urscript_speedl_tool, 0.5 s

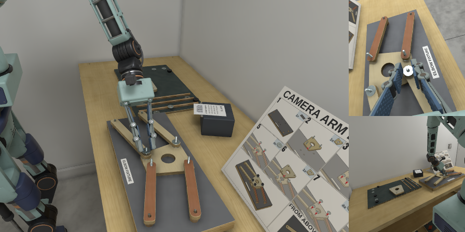R -58 450 561, 25 72 -65, -93 1 -36, 22. Base. Camera 541, 3 53 85, 100 -5 0

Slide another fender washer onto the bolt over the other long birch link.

speedl(in_tool([-0.009, 0.000, 0.010, -0.01, 0.00, 0.01]), a=5)
rq_move(220)
set_base([0.000, 0.000, 0.000])
